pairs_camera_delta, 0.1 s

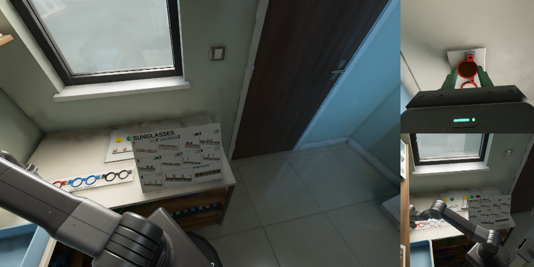R -793 262 786, 0 70 71, -21 -69 69, 48. Base. Head -46 45. Camera 777, 0 -70 -71

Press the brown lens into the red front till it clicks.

position x=+0 y=-2 z=-2 rotation rx=+0.0 ry=+0.0 rz=+0.0 grip=-31 | base forward=+0 left=+0 turn_left=+0.0
